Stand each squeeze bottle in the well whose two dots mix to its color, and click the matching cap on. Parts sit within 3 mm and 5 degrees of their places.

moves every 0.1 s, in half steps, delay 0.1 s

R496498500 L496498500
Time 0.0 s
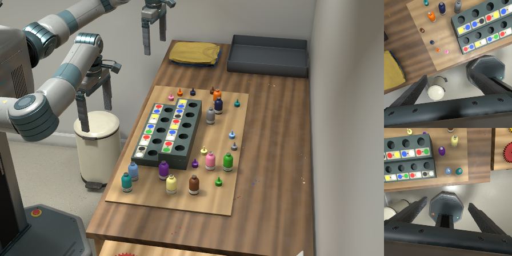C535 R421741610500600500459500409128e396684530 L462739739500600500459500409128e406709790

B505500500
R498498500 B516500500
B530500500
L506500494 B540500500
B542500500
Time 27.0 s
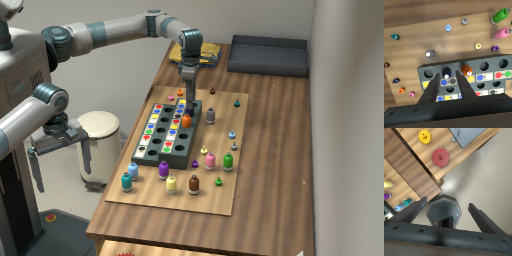C535 R409741534500600500417500445128e352693474 L498767675500600500483500401048e462717750

L556506390
L558518384
L561524382
L559524382498502498503
L561526382
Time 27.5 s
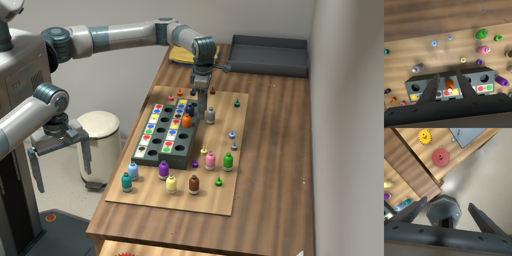C535 R409741533500600500417500445128e352692474 L510767654499600500483500401051e474718729

L561526382
L563526380
L561524382e526500364
L558524388e517498369
L551520401e511496380
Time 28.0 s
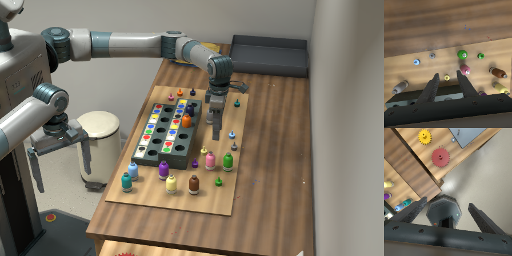C535 R409741533500600500417500445128e352692474 L522772630499600500482500402054e481720703

L540516425e507494402
L528510448e501498432
hold
L507500488
hold
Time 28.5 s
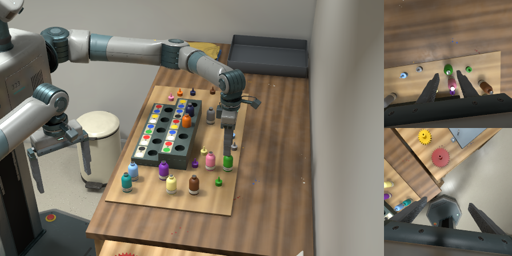C535 R409741533500600500417500445128e352692474 L530776615500600500482500402054e483719685

hold
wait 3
L498500504
L500500504
hold
hold
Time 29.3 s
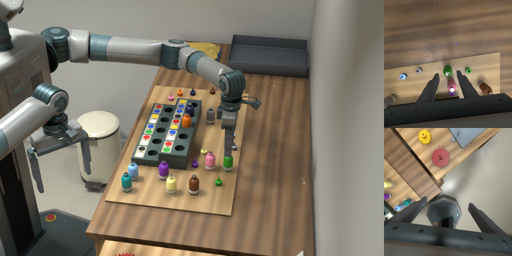C535 R409741533500600500417500445128e352692474 L531776615500600499482499402054e483719685

L498498502
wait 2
L498510502
L498526502
L498554502
L498574502
L498572502
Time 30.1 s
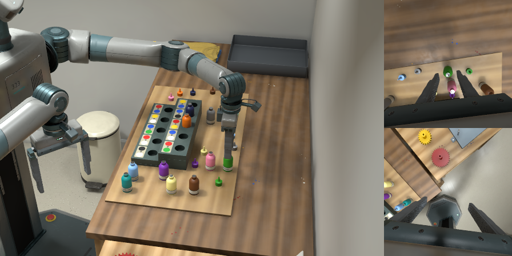C535 R409741533500600500417500445128e352692474 L531780615500600500482500402054e482721685

L498558502
L498532502
L498516502
hold
L500498502500500500477
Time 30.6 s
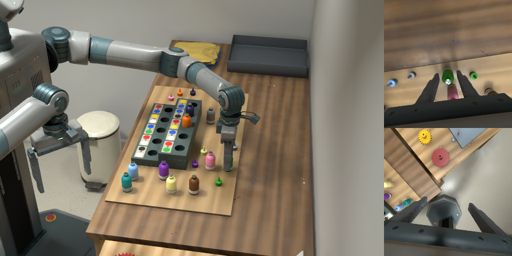C535 R409741533500600500417500445128e352692474 L530791615500600499482500402054e482727685

hold
hold
hold
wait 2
L495488508
L493476520
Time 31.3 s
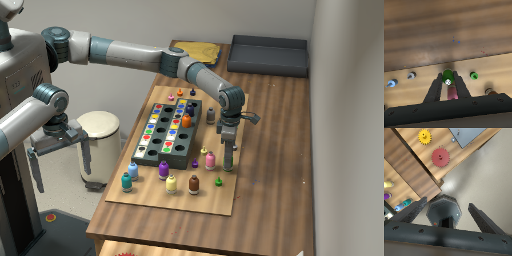C535 R409741533500600500417500445128e352692474 L531791615500600500482500402033e482727685

L483460547
L470450578
L460444605e494478612
L453440621
L451438629
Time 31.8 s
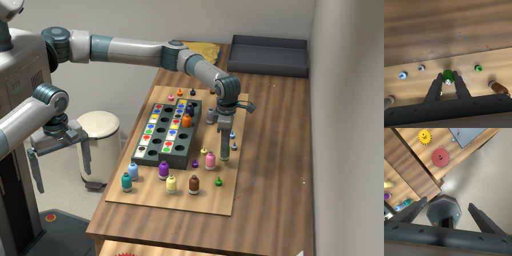C535 R409741533500600500417500445128e352692474 L527784625501600499482500402033e481725697

L448438631
L448438633
L447438631
L446438633
L446440633
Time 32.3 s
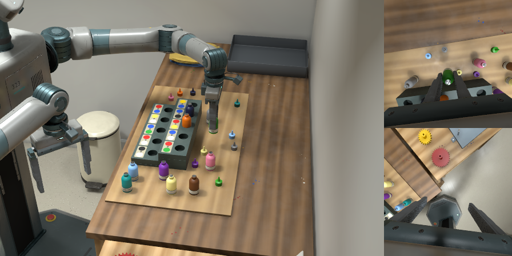C535 R409741533500600500417500445128e352692474 L516771653501600499482499402033e474719729

L446446634
L446454636e436472612
L446468638
L446484636
L453516619
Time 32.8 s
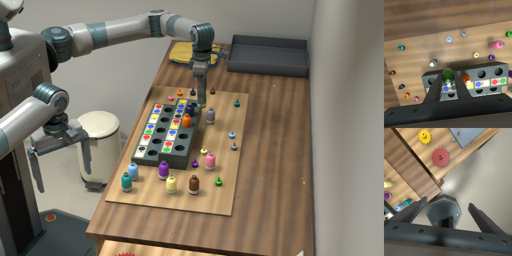C535 R409741534500600500417500445128e352692474 L507762677501600499482499402033e463715748

L461544593
L476556558
L486550531502500500500
L493530512
L496514504
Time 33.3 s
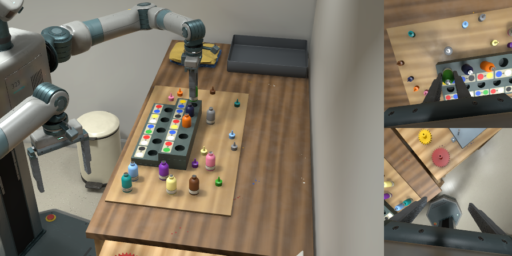C535 R409741534500600500417500445128e352692474 L501769695500600499482499402033e451715763

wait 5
L498498498
hold
hold
L498496498
hold
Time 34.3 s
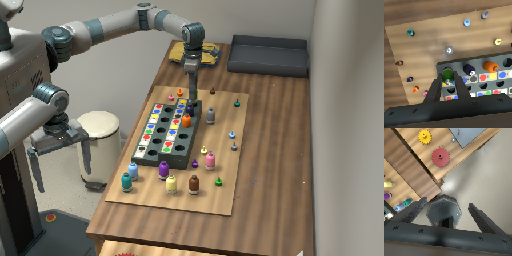C535 R409741534500600500417500445128e352692474 L500771695500600500482500402033e450716763

hold
L496508500
L496520500
L496532500
L496538500
L498536500
L498530500
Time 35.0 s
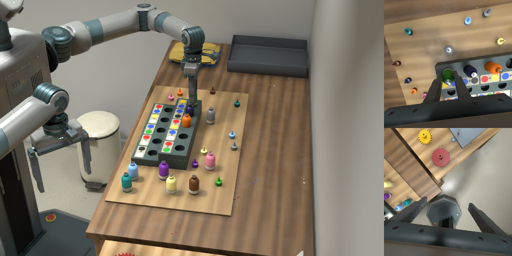C535 R409741534500600500417500445128e352692474 L500775695500600500482500402033e450717763

L498518500
L498508500500500500515
hold
hold
hold
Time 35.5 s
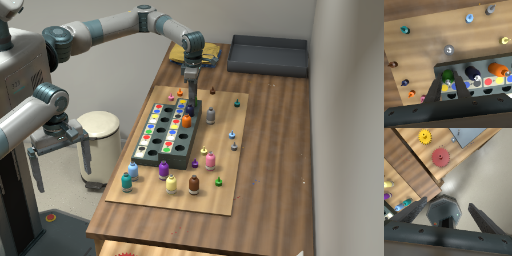C535 R409741534500600500417500445128e352692474 L500780695500600500482500402033e450718763

hold
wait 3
L498488500
L498474500
L498446498
L502426496
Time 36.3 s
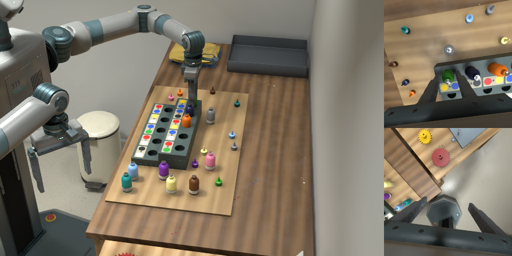C535 R409741534500600500417500445128e352692474 L500778695500600500482500402048e450718763

L513420493
L529432488500500500506
L552468480500498500500e541492457
L568506473
L574538471
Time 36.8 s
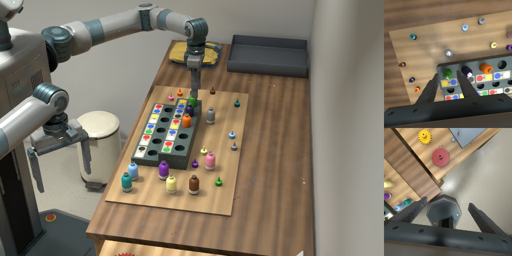C535 R409741534500600500417500445128e352692474 L504765693500600500482500402054e454716760

L572552471
L552550478
L533540486
L512524495
L504512498
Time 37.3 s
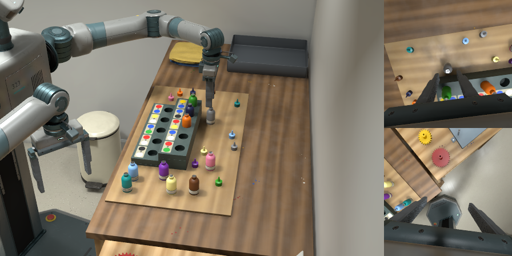C535 R409741534500600500417500445128e352692474 L517774688499600500483500401054e461719751

hold
hold
hold
L498510500
L498526500
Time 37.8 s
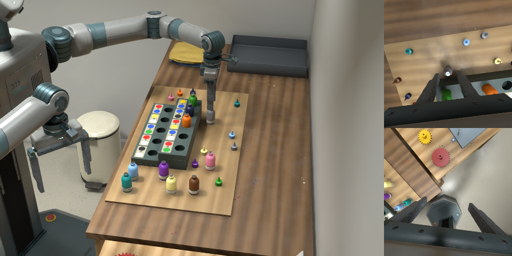C535 R409741534500600500417500445128e352692474 L518776688500600500483500401054e461719751

L498552500
L498572500
L498572500
L498558500
L498532500
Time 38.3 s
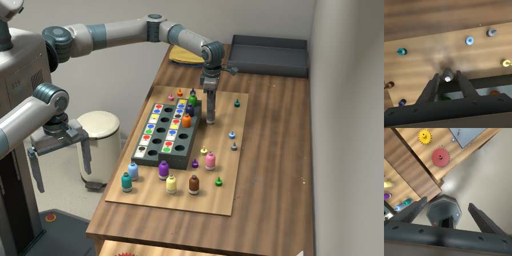C535 R409741534500600500417500445128e352692474 L518788688500600500483500401054e460723751

hold
L498502500
L498498500500500500477
hold
hold
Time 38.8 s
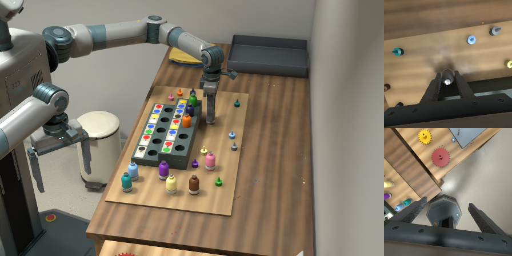C535 R409741534500600500417500445128e352692474 L518791688500600500483500401033e460725751

L498498500
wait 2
L498484500
L496468498
L492434493
L487404489e511466493
L476382476e511458493
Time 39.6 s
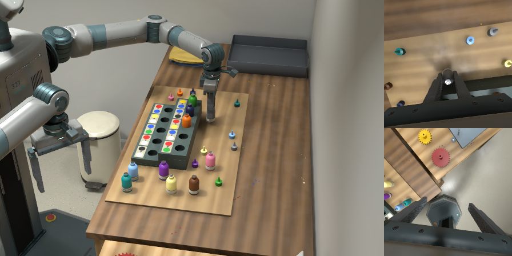C535 R409741534500600500417500445128e352692474 L518787688500600500483500401033e460724751

L463372461
L446382442
L431398425
L416424412e529474460
L405446401500500500500e531464456
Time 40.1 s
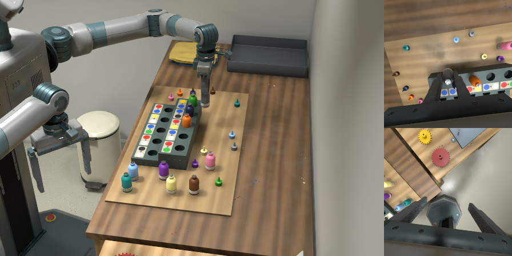C535 R409741534500600500417500445128e352692474 L510764680500600500483500401033e463716748

L399470395e532468452
L397488392
L396502390
L396514390
L398522390
